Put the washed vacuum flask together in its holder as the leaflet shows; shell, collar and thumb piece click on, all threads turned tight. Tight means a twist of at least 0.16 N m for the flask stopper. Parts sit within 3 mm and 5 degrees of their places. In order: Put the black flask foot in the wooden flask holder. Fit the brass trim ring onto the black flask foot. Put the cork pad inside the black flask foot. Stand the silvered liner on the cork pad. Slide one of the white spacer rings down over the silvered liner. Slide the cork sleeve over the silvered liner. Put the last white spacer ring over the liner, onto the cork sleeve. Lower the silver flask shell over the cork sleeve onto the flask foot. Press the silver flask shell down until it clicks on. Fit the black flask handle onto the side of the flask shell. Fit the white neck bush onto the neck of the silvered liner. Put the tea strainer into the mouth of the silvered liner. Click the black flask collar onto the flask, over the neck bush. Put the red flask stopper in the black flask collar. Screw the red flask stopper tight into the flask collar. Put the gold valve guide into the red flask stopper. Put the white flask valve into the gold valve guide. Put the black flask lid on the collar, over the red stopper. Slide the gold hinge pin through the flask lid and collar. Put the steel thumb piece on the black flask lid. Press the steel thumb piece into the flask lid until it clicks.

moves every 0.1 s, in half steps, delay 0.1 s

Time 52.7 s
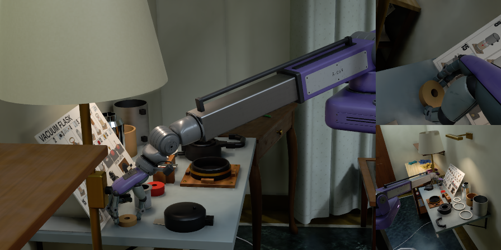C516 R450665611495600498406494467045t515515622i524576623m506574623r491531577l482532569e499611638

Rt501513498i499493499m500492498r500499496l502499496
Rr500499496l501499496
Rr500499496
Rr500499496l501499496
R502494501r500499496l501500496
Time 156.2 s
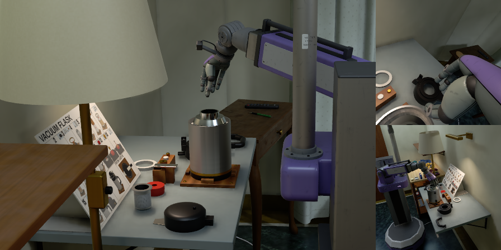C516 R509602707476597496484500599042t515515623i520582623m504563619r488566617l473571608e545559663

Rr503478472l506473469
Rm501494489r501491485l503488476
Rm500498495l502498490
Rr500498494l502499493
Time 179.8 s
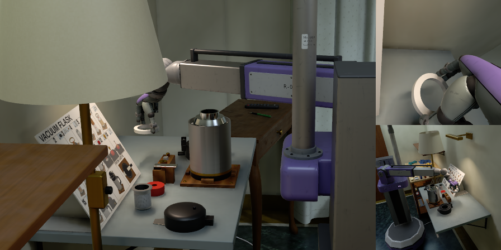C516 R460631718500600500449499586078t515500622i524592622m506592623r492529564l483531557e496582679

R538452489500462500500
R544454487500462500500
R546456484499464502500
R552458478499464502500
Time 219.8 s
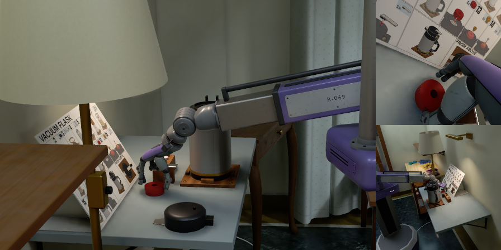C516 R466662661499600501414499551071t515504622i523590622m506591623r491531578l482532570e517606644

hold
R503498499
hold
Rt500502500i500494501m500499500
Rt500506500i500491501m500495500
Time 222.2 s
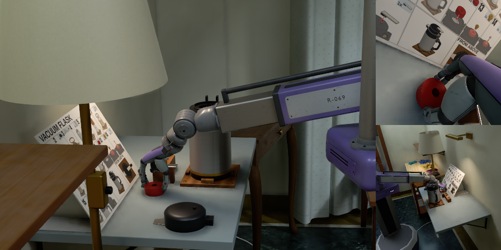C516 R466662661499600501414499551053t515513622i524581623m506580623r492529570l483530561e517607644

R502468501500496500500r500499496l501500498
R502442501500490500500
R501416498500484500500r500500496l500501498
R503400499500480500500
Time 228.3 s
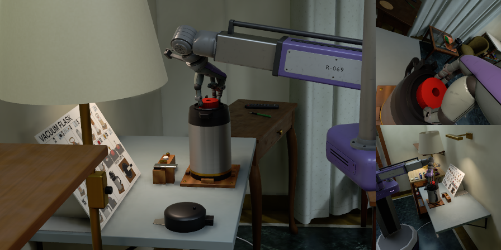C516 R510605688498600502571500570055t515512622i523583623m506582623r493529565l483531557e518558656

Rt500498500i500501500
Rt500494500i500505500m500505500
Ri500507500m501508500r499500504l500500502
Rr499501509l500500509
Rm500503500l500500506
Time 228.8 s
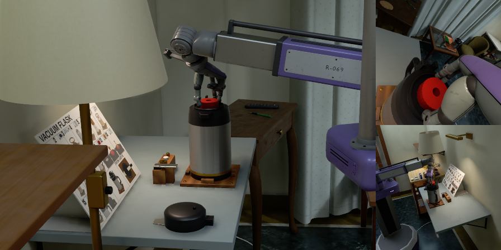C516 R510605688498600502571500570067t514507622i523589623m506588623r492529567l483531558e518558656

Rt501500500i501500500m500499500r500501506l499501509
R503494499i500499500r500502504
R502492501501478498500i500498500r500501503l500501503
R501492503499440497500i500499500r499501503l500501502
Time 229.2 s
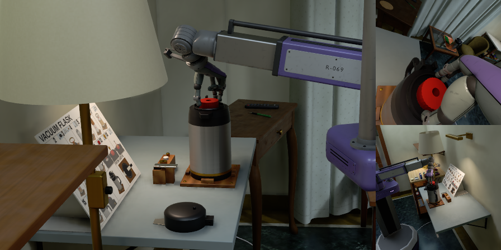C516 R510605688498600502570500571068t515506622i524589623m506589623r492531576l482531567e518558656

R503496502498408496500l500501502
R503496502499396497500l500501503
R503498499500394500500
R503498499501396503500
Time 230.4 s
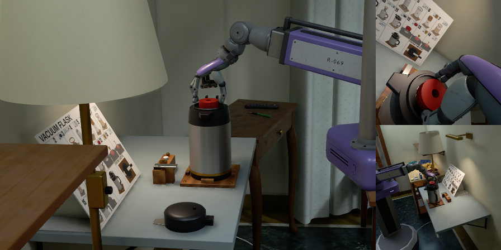C516 R510604688500600501403500525067t515506622i524588623m506589623r491531579l482532570e558559668

R503500502498416503500
R503498502496456502500
hold
hold
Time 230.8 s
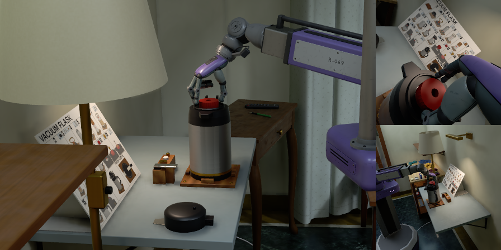C516 R510604688499600500403499477067t515506622i524588623m506589623r491531579l482532570e556559682

hold
Rt500504500i500495500m500497500
Rt500505500i500494500m500495500
Ri500494500
Ri500494500m500495500
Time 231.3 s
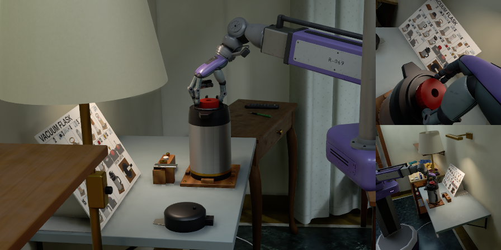C516 R510604688499600499403499478060t516510622i524584623m506585623r491531579l482532570e556559682

Rt499502500i500494500m500495500
Ri500498500m500495500
Rt500498500m500494500
Rt500503499i499497500m500498499
Rt501510499i499494500m500496499r500499496l501499498
Rt501516498i499492500m500493498l501499496
R503500499500522500500i499491500m500491498r501499496l502499496
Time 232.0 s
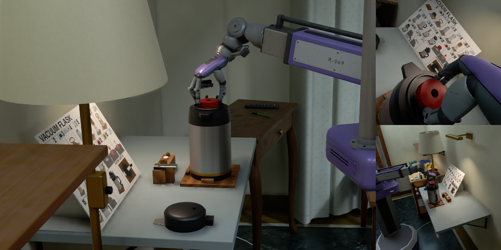C516 R510604688499600499403499478054t515511622i524580623m506580623r491531578l482532570e556559682

R503500499500562500500t500515498i499490499m500490498r501499496l502500496
R503500499500592500500r500499496l502500496
R503502499502602501500r500499496l501499496
R503500499503604499500t502515497r500499496l500499496
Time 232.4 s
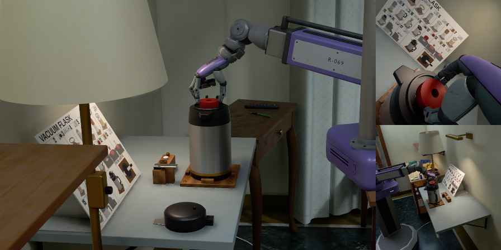C516 R510604688500600499401500514052t514513622i524580623m506580623r492530573l484531564e559559674

R503500499503606499500r500499496l500499496
R503500499502606501500
R501500498502606501500r500499496l500500498
R501502498501604498500
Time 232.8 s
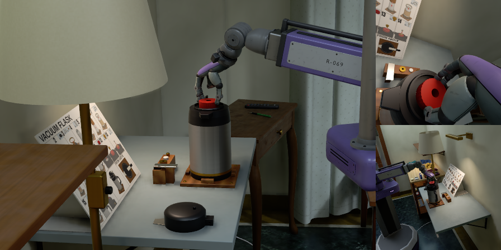C516 R510605688499600500443500582052t514513622i524580623m506580623r492529569l484530559e550559655

R501500498501606498500t502514498i499489500r500500496l500501499
R501500498501606498500
R501500498501604498500
R501500498499606497500t503514498r500500497
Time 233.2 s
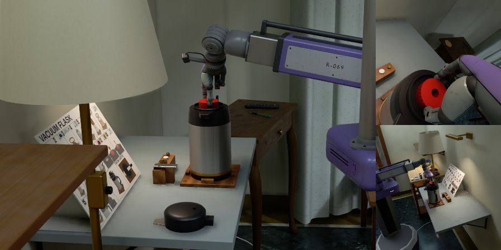C516 R510605688499600500504500600052t514513622i524580623m506580623r492528566l483531557e537559651

R501502498499604497500
R501500498499584497500
R500500500499542497500
hold
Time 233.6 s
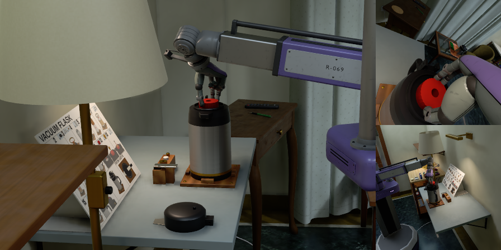C516 R510605688500600501567499574052t515513622i524580623m506580623r492528565l483531557e518558656

R501500498498502499500
hold
hold
Rt501511499i499492500m499493499
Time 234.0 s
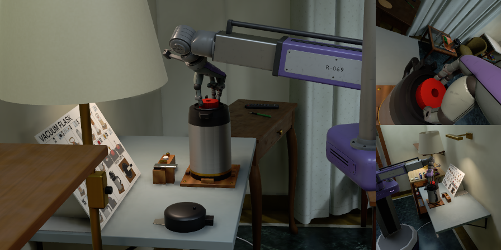C516 R510605688501600501571499570053t515512622i524581623m506581623r492528565l483531557e517558657

Rt500504500i500497500m500498500r500500499l501500500
Rt500499500i500501500m500501500r500500501l500500499
Rr499500500l500500501
Rt500499500r500500499l500500501
Rt500499500i500501500m500501500r500500499
Rt500497500i500502500m500502500
Rt500494500i500507500m500507500r500500503l500500504
Rt500495500i500507500m500507500r500500505l500500505
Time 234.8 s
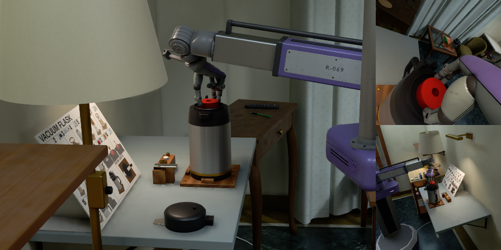C516 R510605688501600500571499570059t515510622i524584623m506584623r492528565l483531557e516558657

Rt500497500m500504500r499502508l500500505
Ri500501500r499502507l500501508
R502496501i500499500r500501504l500500504
R502494501500494500500r500501503l500501504
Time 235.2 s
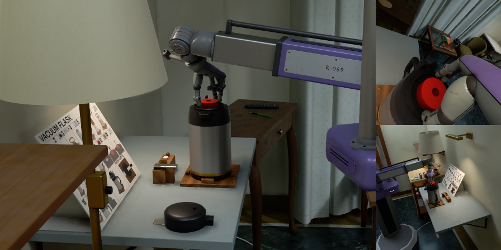C516 R510605688501600500571499570068t515506622i524590623m506589623r491530574l483531564e516558657

R502494501500460500500t500501500r500501503l500500502
R502496501499422502500l500501502
R504498500501400503500r500501502l500501502
R504500500502396501500l500501504
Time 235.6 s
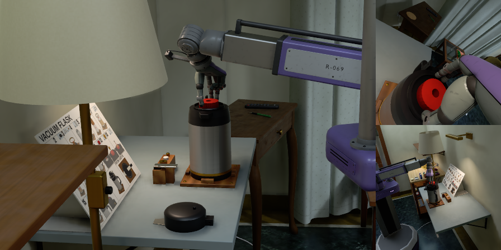C516 R510604688500600500534500594067t515506622i524589623m506589623r491531577l483532567e528558652

R503498499502396501500
R503498499501396503500l500500502
R503498499501396503500l500500501
R502498501501396503500
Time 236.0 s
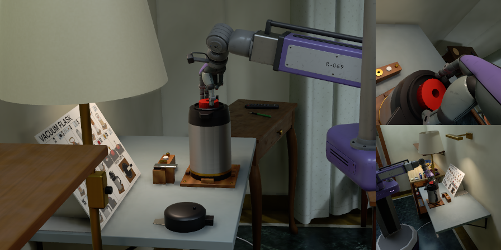C516 R510605688500600500470500596067t515507622i524589623m506589623r492531578l482532570e542559652

R502498501501396503500
R503498502501394503500l500500501
R504498500499394502500
R503498502499396502500
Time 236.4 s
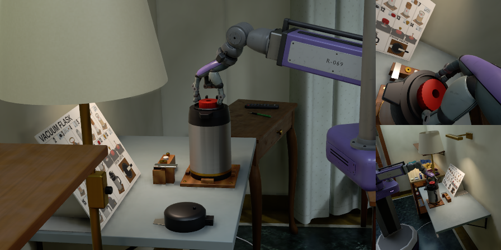C516 R510605688500600501414500551067t515507622i524589623m506589623r492531578l482532570e556559662

R502500501498396503500
R502500501498402503500
R502500501498436503500
R502498501497474501500
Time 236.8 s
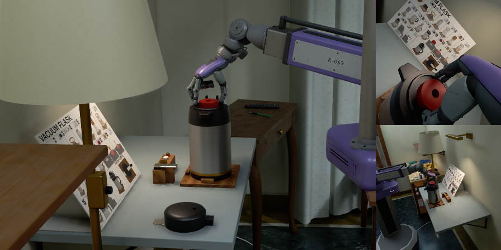C516 R510605688499600501401499484067t515507622i524589623m506589623r492531578l482532570e557559678

hold
hold
hold
Rt500503500i500495500m500497500
Rt500505500i500494500m500495500
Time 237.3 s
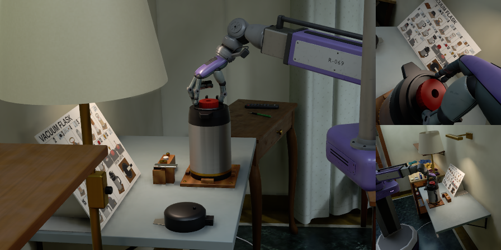C516 R510605688499600499402499479067t515507622i524588623m506589623r492531578l482532570e556559682

Ri500494500m500495500
Ri500494500m500495500
Rt500497500i500494500m500495500
Ri500494500m500495500
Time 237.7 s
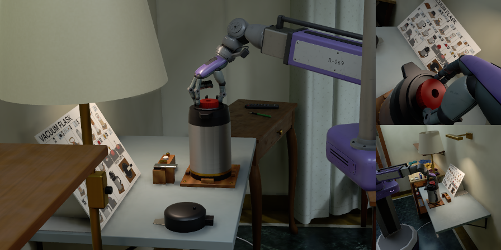C516 R510605688499600499402499479056t515510622i524580623m506582623r492531578l482532570e556559682

Ri499500500m500495500
Rm500494500
Rt500502500i499499500m500499500
Rt500509499i500495500m500496499r500499498l500500499
Rt501515499i500492500m500494498r500499496l501499497
Rt501516498i500491500m500491498l502499496
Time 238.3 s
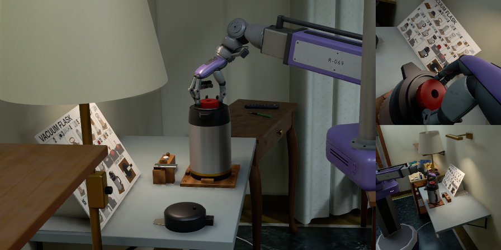C516 R510605688499600499402499479053t515510622i524579623m506579623r492531578l482532570e556559682

R503500499500522500500i499491499r500499496l502499496
R503500499500562500500t501516498i499489499m500490498r500499496l502500496
R503502499500590500500r500499496l501499496
R503502499502602501500r500499496l501499496
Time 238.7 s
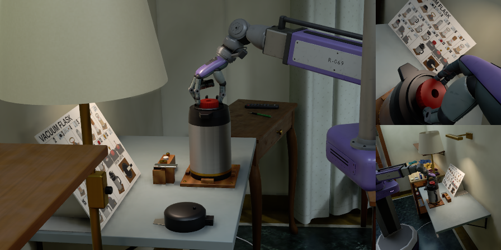C516 R510605688500600499400500498052t515512622i524579623m506579623r492530574l483531565e558559677

R503500499503604499500r500499496l500499496
R503500499503604499500
R503502499502604501500t503515497r500499496l500500498
R503502499502604501500
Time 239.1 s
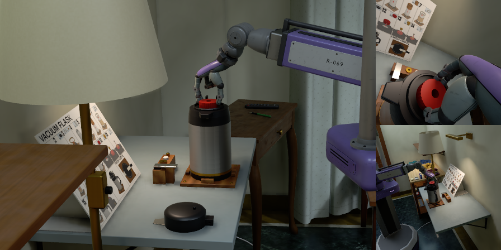C516 R510605688500600500424500565052t514512623i524578623m506579623r492529570l484530560e555559661

R503502499501606498500r500499496l501501498
R501500498501606498500
R501500498501604498500
R501502498501606498500m500489498r500500497l500501499
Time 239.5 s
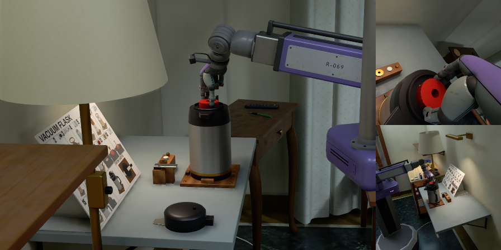C516 R510605688499600500487500599052t515512622i524579623m506579623r492528567l484530558e541559652

R500502500501604498500
R500500500499604497500
R500500500499582497500
R500500500499544497500
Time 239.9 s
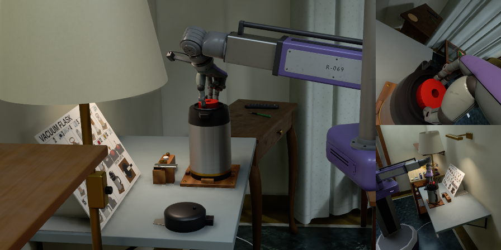C516 R510605688500600501563499577052t515512622i524579623m507579623r492528565l483531556e518559656

hold
hold
hold
Rt502507499i499494500m500494499
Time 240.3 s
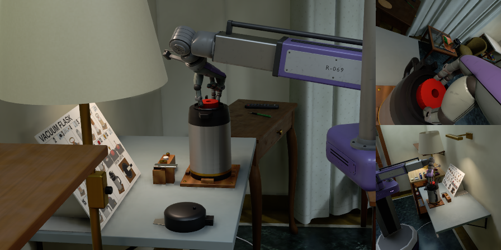C516 R510605688501600501571499570052t515512622i524579623m507579623r492528565l483531556e517559657

Rt499500500i500499500m500501500r500500501
Rt500499500i500501500r500500501
Rt500499500r500500499
Rt500499500i500501500m500501500r500500499
Rt500498500
Rt501495500i500505500m500505500r500500501
Rt501494499i500508499m500509499r499501505l499500502
Rt501497500i500506500l499500507
Rt500499500m500503500r499503510l499500510
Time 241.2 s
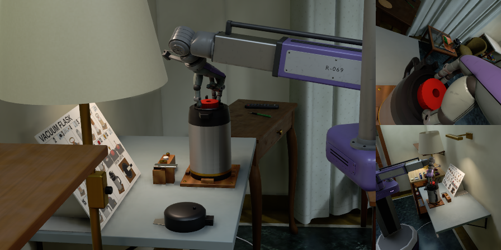C516 R510605688501600501571499570063t515507622i524585623m506586623r492528566l483531557e516559657

hold
Rr500502506l500501505
R503498499m500499500r500501503l500500504
R503494499l500501504
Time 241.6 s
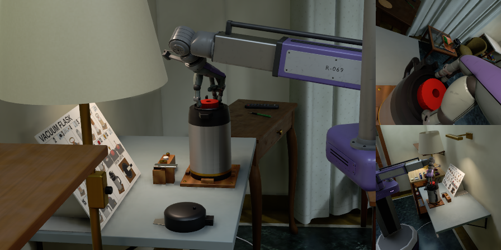C516 R510605688501600501571499570067t515507622i524589623m506589623r491531576l482531566e516559657

R503494499500478500500t500499499l500501504
R503496499500440500500
R503498499500410500500
R503498499500398500500
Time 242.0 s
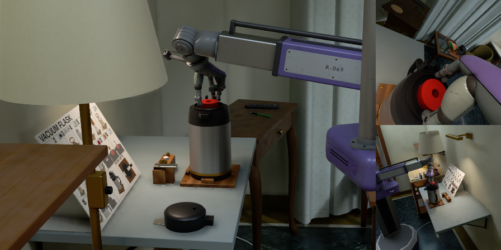C516 R510605688501600501550499586067t515506622i524588623m506589623r491531578l482532570e525558653

R503498499501396503500t500500501
R503498499501398503500
R503498499501398503500
R503498502501396503500t500501500
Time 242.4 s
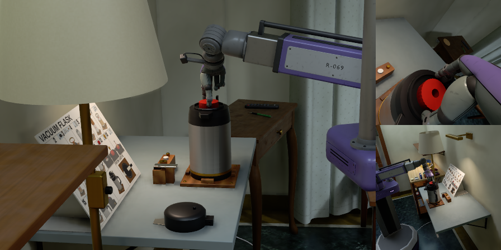C516 R510605688501600501489500599068t515506622i524588623m506589623r491531579l482532570e540559652

R503498502501396503500
R503498502501396503500
R502498501499396502500
R502498501499398502500
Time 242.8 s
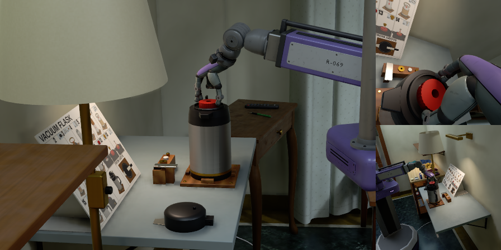C516 R510605688500600501425500566067t515507622i524588623m506589623r491531579l482532570e555559660

R502500501499396502500
R504502500498396503500
R503500502498416503500
R502498501496456502500
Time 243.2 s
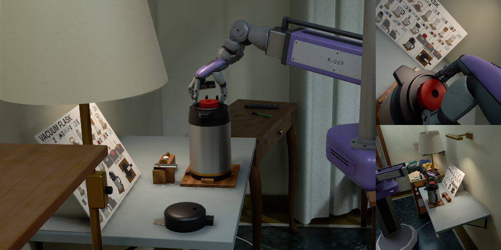C516 R510605688500600501400500499067t515507622i524588623m506589623r491531579l482532570e558559676

hold
R503498499
R504498500500502500500
hold
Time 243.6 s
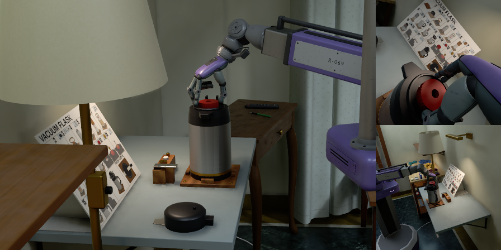C516 R510605688499600499402499480067t515507622i524588623m506589623r491531579l482532570e557559682

hold
R500498500t500501500i500501500m500498500
Rt500505500i500497500m500495500
hold
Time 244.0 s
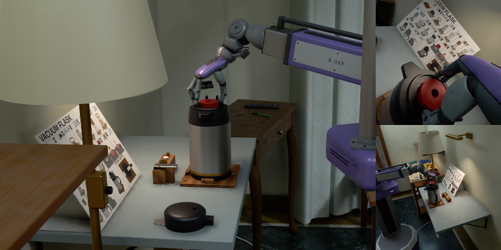C516 R510605688499600500402499480066t515507622i524589623m506588623r491531579l482532570e557559681

Ri500496500m500495500
Rt500498500i500496500m500495500
Ri500495500m500495500
Ri500495500m500495500
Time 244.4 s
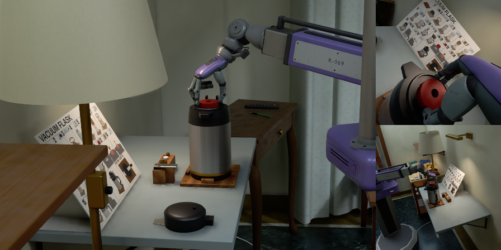C516 R510605688499600500402499480058t515509622i524583623m506581623r491531579l482532570e557559682

Ri500496500m500494500
Ri500496500m500499500
Ri500495500
Ri500499500m500501499
Rt500507500i499498500m500495499r500500498l501500500
Rt500513499i499495500m500492499r500499496l501499497
Rt501517498i499492499m500489498l501499496
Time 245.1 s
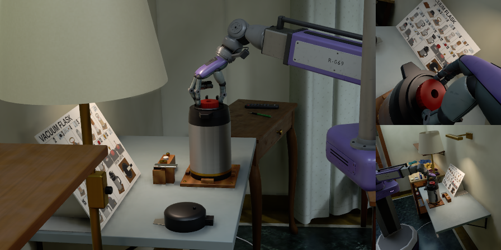C516 R510605688499600500402499480056t515509622i524579623m506579623r491531578l482532570e557559682

R503498499500506500500r500499496l501499496
R503500499500540500500t501516497i499490499m500488497r500499496l502499496
R503502499500578500500r500499496l502500496
R504500498500600500500r500499496l501500496
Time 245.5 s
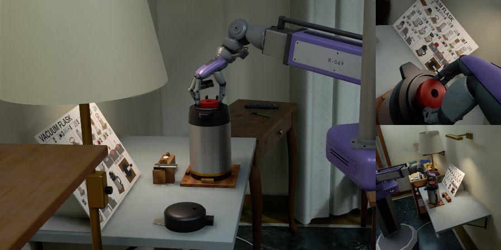C516 R510605688499600500400499499052t515512622i524579623m507578623r491530574l483531564e558560675

R503500499500602500500r500499496l501499496
R501500498502604501500r500499496l500499496
R501500498503604499500r500499496l500500497
R501502498503606499500r500499496
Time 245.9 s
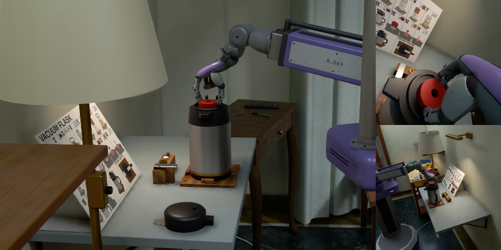C516 R510605688499600500418500557052t515512622i524579623m507579623r492529570l484530560e557560663

R501502498501604498500r500500496l500501499
R501500498501604498500
R501500498501606498500t503514497r500500497l500500499
R501500498501606498500
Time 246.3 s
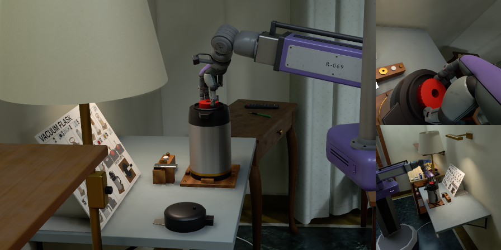C516 R510605688500600500478500597052t514512622i524579623m506579623r492529566l483531557e543560652

R500500500500604500500r500500497
R500502500500604500500
R500500500499598497500
R500500500499564497500
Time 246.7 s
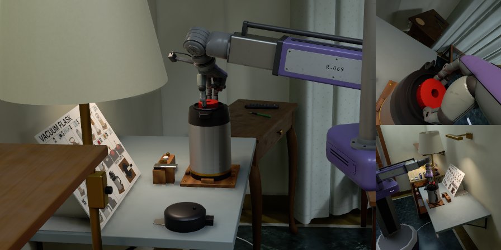C516 R510606688499600501549499587052t515512622i524579623m506579623r492528565l483531556e524559653

R500500500499526497500
hold
hold
Rt501511498i499492499m500490498
